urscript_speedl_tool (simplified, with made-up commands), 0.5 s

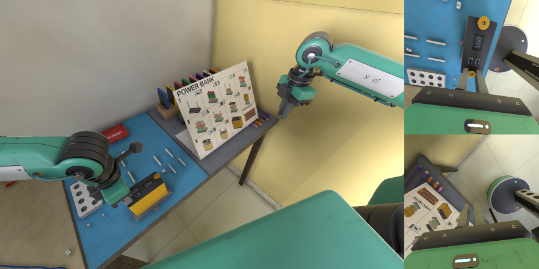R 285 347 426, 0 100 0, 20 0 -98, 11. L -222 451 174, 0 100 0, 67 0 -74, 18. Base. Camera 559, 0 73 68, 100 0 0

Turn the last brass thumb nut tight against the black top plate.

right: speedl(in_tool([0.000, 0.000, 0.000, 0.00, 0.00, 0.00]), a=5)
right: rq_move(229)
left: speedl(in_tool([0.001, 0.000, 0.000, 0.00, 0.00, -0.02]), a=5)
left: rq_move(179)
set_base([0.000, 0.000, 0.000])
